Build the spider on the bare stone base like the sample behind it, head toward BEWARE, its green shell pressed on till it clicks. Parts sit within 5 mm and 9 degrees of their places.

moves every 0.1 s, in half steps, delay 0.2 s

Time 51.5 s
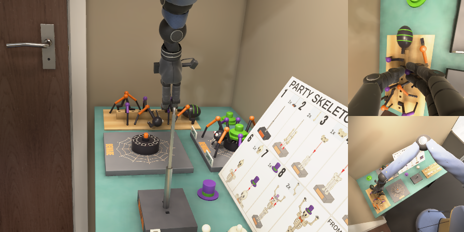C522 R503595527502593535521534408000t500487677i515509679m485510678e519458405

R497494500
R497490500
R497484500
R498478499
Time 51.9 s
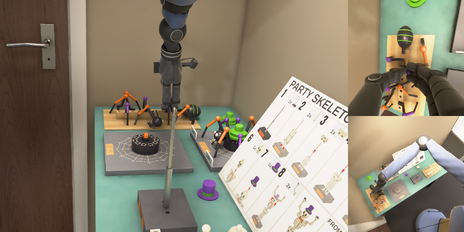C522 R503595528502593535521534408000t500488677i515511679m485512678e519458405

R497474498
R496472499
R496470502
R496472502e498484503
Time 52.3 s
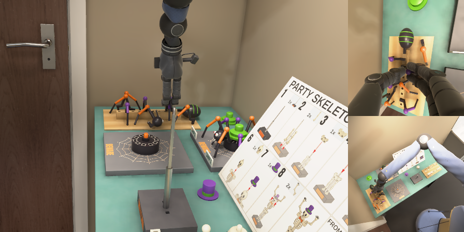C522 R503591527502593536521534408000t500488677i515511679m485512678e519456404

R497478500
R497484500
R498492499
R498496499
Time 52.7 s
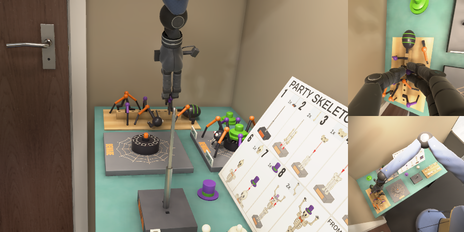C522 R503586528502593536521534408000t500488677i515511679m485512678e519452403

hold
hold
R495488496
R496480489
R492476468
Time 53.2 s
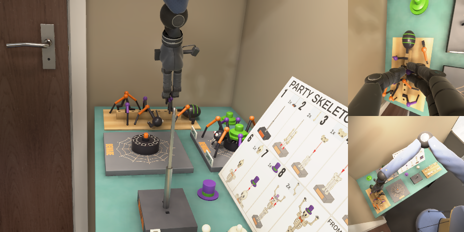C522 R503585527502593535521534408000t500488677i515511679m485512678e519451403

R485478445500502500500
R480478421500506500500
R476482408500510503500e523492424
R475486402500514503500e521492425
